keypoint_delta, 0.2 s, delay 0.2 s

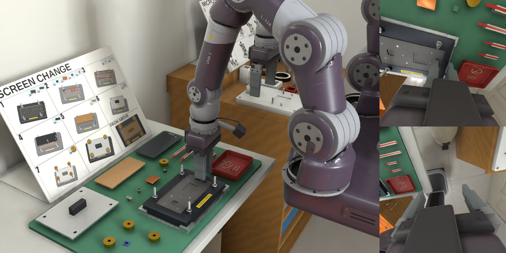R 215 506 1210, 0 100 0, 54 0 84, 94. L 39 630 951, 1 100 1, 49 -1 87, 23. Base. Camera 682, 0 47 88, 100 -1 0

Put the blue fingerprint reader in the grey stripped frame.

R500500500500500500500500500 L441500422496500500501499497 B500500500
